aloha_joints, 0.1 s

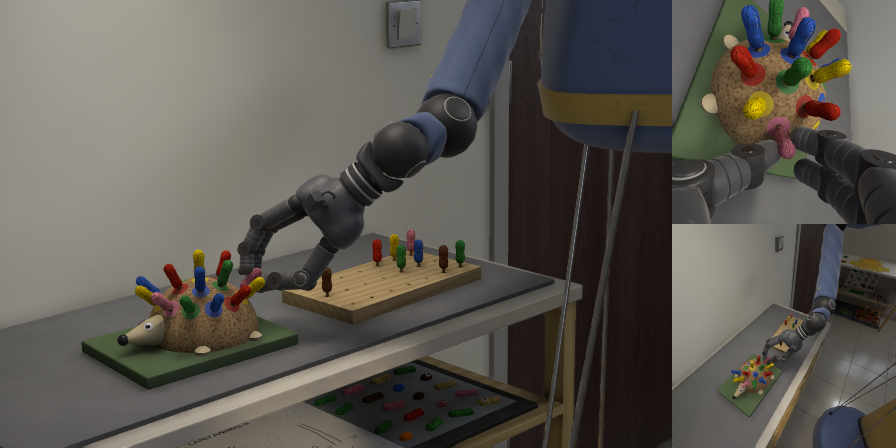R joints 59 65 -120 126 29 -48 99, 602 -277 900, 74 17 -65, 66 -37 65, 9, tips 0 -14 176, 15 14 177, -15 20 178. Torso joints 902. Base. Camera 55 1146 1357, 28 -93 -25, -96 -28 -3
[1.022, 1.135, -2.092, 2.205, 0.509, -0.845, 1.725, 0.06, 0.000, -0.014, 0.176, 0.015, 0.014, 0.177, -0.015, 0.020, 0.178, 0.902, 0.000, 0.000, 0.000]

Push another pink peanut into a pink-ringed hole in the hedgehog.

[1.023, 1.136, -2.091, 2.207, 0.507, -0.847, 1.725, 0.07, 0.000, -0.016, 0.176, 0.015, 0.016, 0.177, -0.015, 0.022, 0.178, 0.902, 0.000, 0.000, 0.000]
